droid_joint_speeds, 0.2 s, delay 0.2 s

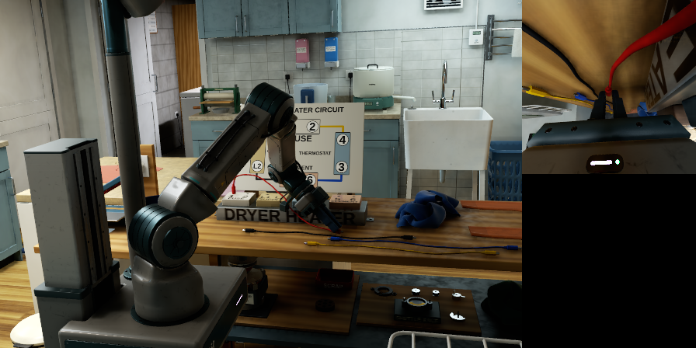R joints -52 50 34 94 -77 76 -43, 356 494 20, 69 -18 -70, 25 97 0, 12. Torso joints 519. Base. Camera 518 -966 556, -24 94 -25, 97 23 -5

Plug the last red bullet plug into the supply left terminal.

[0.01, -0.01, 0.00, 0.01, 0.00, -0.01, 0.00, 0.92, -0.001, 0.000, 0.000, 0.00]
